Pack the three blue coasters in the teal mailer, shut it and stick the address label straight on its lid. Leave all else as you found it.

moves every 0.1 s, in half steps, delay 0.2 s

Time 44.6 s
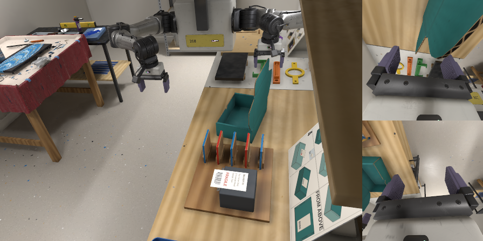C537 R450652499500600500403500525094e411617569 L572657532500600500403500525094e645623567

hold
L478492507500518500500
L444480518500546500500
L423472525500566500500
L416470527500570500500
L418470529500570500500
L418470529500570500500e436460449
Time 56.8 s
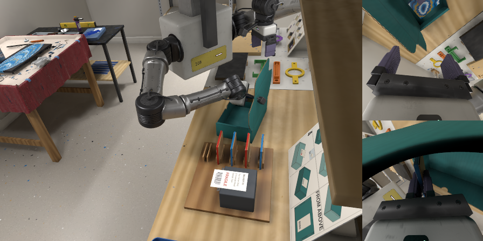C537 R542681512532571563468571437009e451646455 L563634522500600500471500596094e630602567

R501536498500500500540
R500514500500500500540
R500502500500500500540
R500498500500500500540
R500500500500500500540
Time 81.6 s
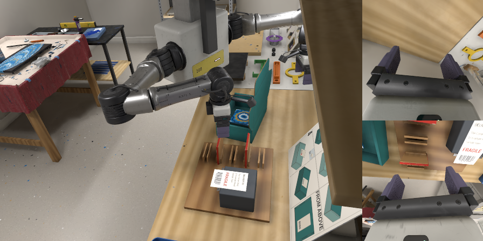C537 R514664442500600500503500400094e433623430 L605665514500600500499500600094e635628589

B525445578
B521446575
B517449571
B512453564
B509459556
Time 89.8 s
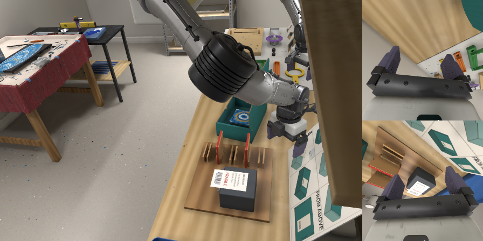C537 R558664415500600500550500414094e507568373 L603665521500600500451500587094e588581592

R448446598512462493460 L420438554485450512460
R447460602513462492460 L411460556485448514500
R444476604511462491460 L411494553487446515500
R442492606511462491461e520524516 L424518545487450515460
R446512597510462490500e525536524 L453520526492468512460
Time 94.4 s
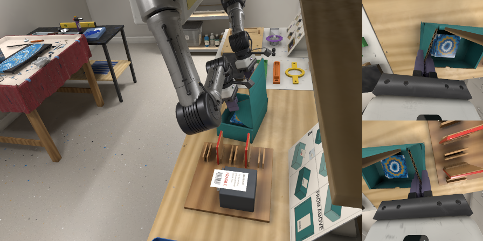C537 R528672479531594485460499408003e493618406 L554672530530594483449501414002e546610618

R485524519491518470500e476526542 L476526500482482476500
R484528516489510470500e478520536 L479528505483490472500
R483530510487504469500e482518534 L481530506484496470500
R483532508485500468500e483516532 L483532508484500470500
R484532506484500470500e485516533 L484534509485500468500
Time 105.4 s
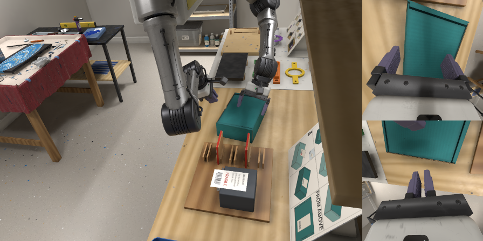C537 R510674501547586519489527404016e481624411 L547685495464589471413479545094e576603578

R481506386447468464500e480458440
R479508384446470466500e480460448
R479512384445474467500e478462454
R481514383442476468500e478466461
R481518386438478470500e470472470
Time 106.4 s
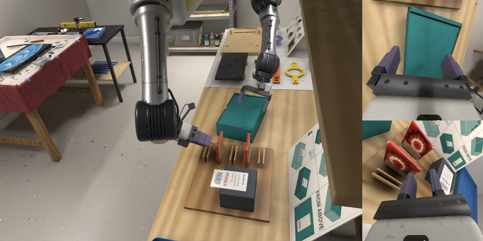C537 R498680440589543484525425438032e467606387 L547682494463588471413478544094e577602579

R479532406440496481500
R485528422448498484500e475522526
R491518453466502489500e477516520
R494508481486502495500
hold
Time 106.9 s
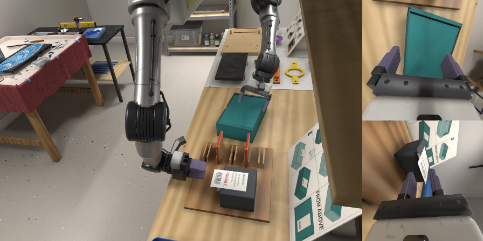C537 R493687414596512475510401491032e460608390 L547681494463588471413478544094e577602578

hold
R500502500
hold
R504500501
R523500494
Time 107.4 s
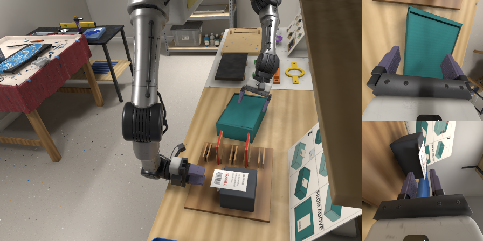C537 R492688411596509473508400497032e459610392 L547682494463588471413478544094e577602578

R545500487
R552498484
R542498488
R523498494
hold
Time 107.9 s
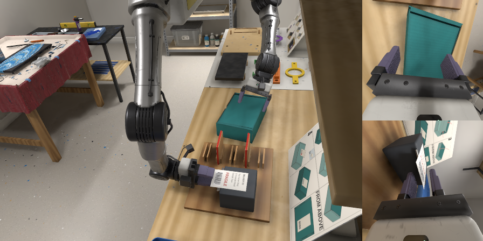C537 R501688409596509473508400497032e461609390 L547682494463588471413478544094e577602578

hold
R500500500500500500468
R500500500
hold
hold
hold
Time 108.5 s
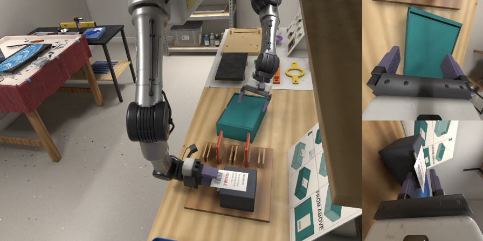C537 R503688408596509473508400497029e462608390 L547682494463588471413478544094e577602578

hold
hold
hold
hold
hold
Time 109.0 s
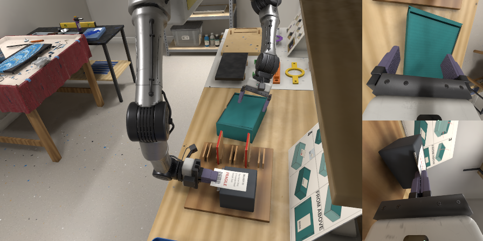C537 R503688408596509473508400497000e462608390 L547682494463588471413478544094e577602578

R503478499 L506498499514474505460
R506456499 L511494498526448508460
R507444497 L513492499530436509460
R506442499 L512494501528436509500e493508503
R505438506e498460467 L513494499528436509460
R500442517e497466476 L514492497526436508460
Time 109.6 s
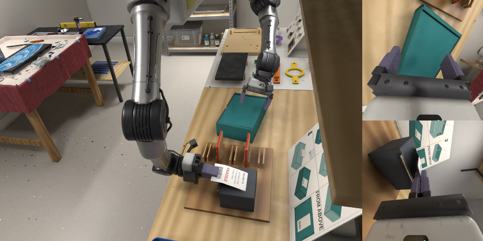C537 R504680408596509473509400497000e461603385 L549680494468591474405470512088e576603579

R488464550503500499500e496496499 L513492499525434505460
R473488586506500499500e496530524 L512494501525434505460
R472504612507500497500e498554542 L513494502523434506464
R482508616507500497500e490560554 L512492501521432505500
R491510617506500499500e483562564 L513492499521432505500
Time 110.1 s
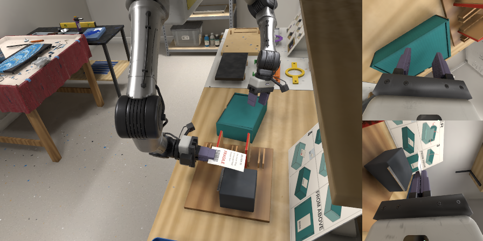C537 R503669415596510473509400496000e460599382 L552679494475594479417468455050e573606579

R498512617503502499500e477560569 L513492499519432504500
R508512617503504499500e480562576 L513492499519432501500
R514510618503504499500 L513494499519432501500
R521510616500504500500e491556588 L513492499516432501500
R529510614498504499500e494552595 L513492499514432500500
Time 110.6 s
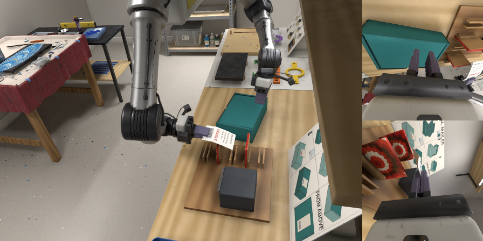C537 R500671446596510472507401491000e456615399 L556677494483597484462479410018e569610579

R533512612498506499500 L512492501514430497500
R542510609498506499500 L511494498512430496500
R550510604498508499500 L514492497512430496500
R554510602496508499500e536532607 L513492499509430497500
R563508596494510498500e544526610 L513492499509430494500
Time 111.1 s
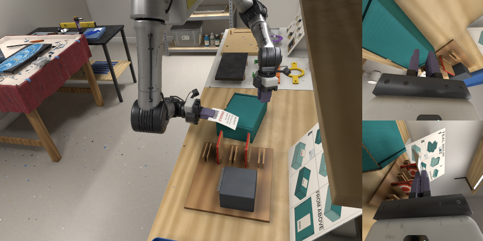C537 R509674480594508467506401491000e457629425 L559674493492599491531494405018e563615578

R569508591494512498500e547518609 L513492499509432494500e481516489
R571508577493512500500e546510604 L511494498506438495500e481514489
R565506561493510500500e544502588 L510494500505446493500e481512492
R543502536 L504496501502466497500
R516500516 L503498499501486498500
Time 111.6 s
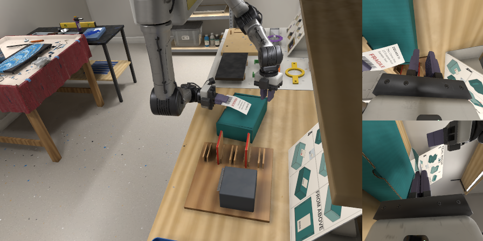C537 R524677503591505458504400496000e468635454 L562672493500600497577498437018e557620576

R502502501500500500500 L499500497
hold
L500500500500500500500
hold
R500504500 L496502502
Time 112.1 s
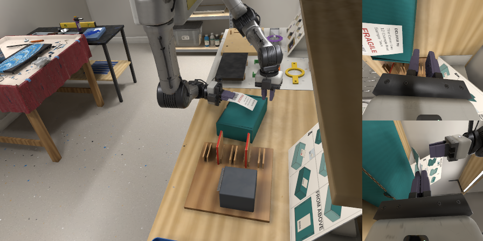C537 R531677509589503455503400498000e473635462 L563672493503600499589497455018e555621575

R500520500 L480510511
R500538500 L462522520
R499542502 L449528526
R499536502 L450530524
R500528500 L459536521
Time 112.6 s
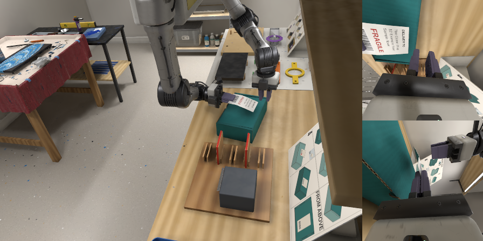C537 R532681509589503455503400498000e473635464 L559674495503600499589497455018e552623577

R500522500 L467544516e479508513
R500512500 L475556512e482506505
L486560507e484508499
L493550503
R501500498499500502513 L497534501
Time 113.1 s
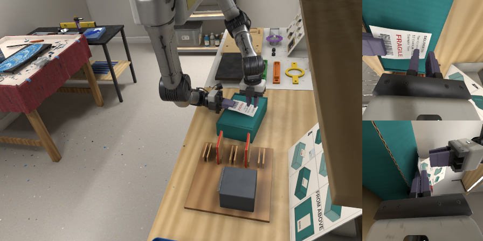C537 R531688509589503455503400498000e474634470 L549685500503600499589497455018e546625582

L500516500
R500500500500500500500
R500500500
hold
hold
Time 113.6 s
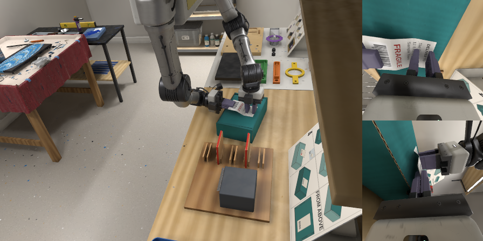C537 R531688509589504455503400498000e474634470 L548692501503600499589497455018e543627581

hold
hold
R486502507
R470498516
R455492523
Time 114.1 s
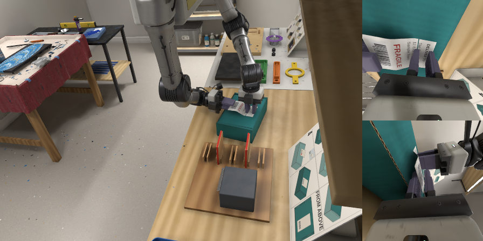C537 R531688509589504454503400498012e474634469 L548692501503600499589497455018e543627581

R445482528500500500522 L499504502
R446464526500500500500 L495494504
R450450524e450498488 L487482508
R450440524e434494491 L467486516
R455438523e431492494 L450500524e466508525
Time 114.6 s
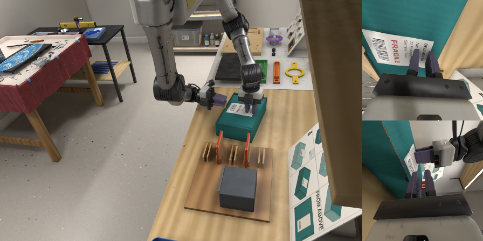C537 R521684515589504454503400498015e468634471 L548692501503600499589497455018e543627581

R474458514e456494497 L460516519e459512518
L484520509e471510504
R504498498 L500514500e487504498
L500504500e496502499
L496492502
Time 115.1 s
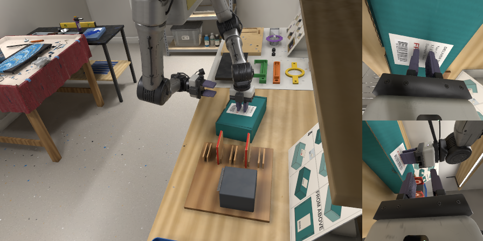C537 R512672519589504454504400498035e455633469 L540693505502600499589497455018e536628585

L486482507
L467486516
L452502525e450508524
L463518519e451510515
L484522506
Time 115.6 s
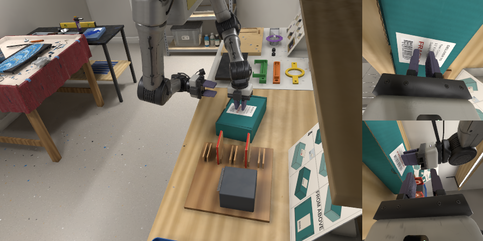C537 R513672519589504455503400498035e455633469 L537690507503600498589497455018e534629588

L503514499
hold
hold
L504480498
L508452496500500500540
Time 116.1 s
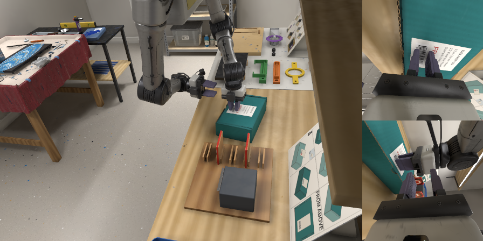C537 R513672519589504455503400498035e455633469 L532693509503600499589497455017e528630590

L516430491500500500540e521494502
L521422490500500500540e527492496
L525416488500500500540e528494490
L522422489502500501540e525496488
L514452493
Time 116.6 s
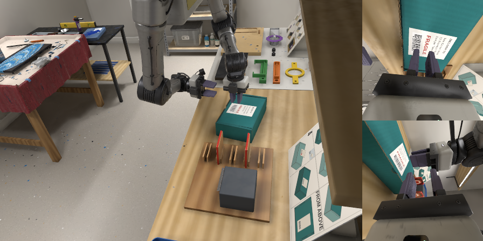C537 R513672519589504455503400498035e455633469 L535680508503600498589497455019e531629590

hold
L500500500
hold
hold
hold
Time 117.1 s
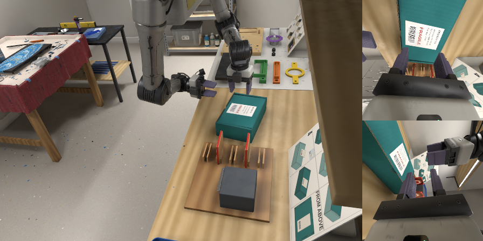C537 R513672519589504455503400498035e455633469 L538669506502600499589497455059e535628588

hold
hold
hold
hold
hold
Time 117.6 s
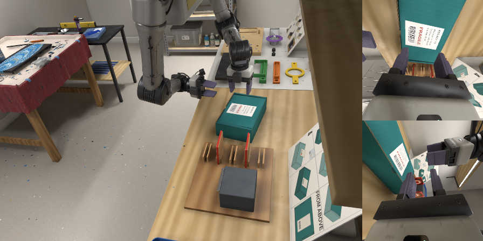C537 R513672519589504455503400498035e455633469 L538669506502600499589497455059e535628588

hold
hold
hold
hold
hold
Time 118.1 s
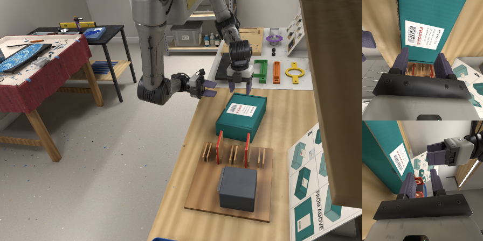C537 R513672519589504455503400498035e455633469 L538669506502600499589497455059e535628588

done
